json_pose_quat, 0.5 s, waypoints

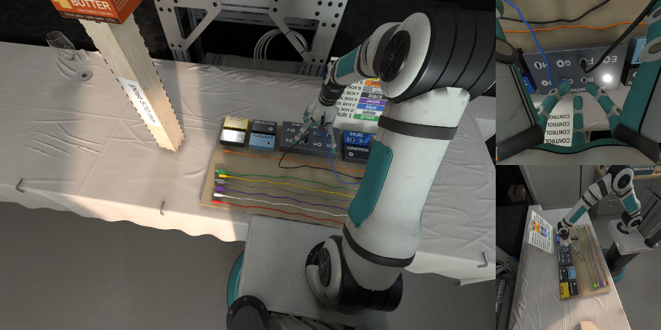R 577 32 164, -2 1 -100, 85 52 -1, 102, tips 0 -118 127, 110 -36 130, 13 17 148, -22 30 148, -19 -8 147. Base. Camera 6 199 869, 46 8 -88, 17 -99 0
{"arm": {"position": [0.577, 0.032, 0.164], "rotation": [0.011, -0.488, -0.873, 0.001], "gripper": 0.102, "thumb": [0.000, -0.118, 0.127], "index": [0.110, -0.036, 0.130], "middle": [0.013, 0.017, 0.148], "ring": [-0.022, 0.030, 0.148], "little": [-0.019, -0.008, 0.147]}, "base": [0.000, 0.000, 0.000]}

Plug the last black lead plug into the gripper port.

{"arm": {"position": [0.517, -0.091, 0.192], "rotation": [0.009, -0.777, -0.629, 0.001], "gripper": 0.101, "index": [0.112, -0.037, 0.129], "middle": [0.013, 0.018, 0.148], "ring": [-0.021, 0.028, 0.147], "little": [-0.020, -0.007, 0.147]}}
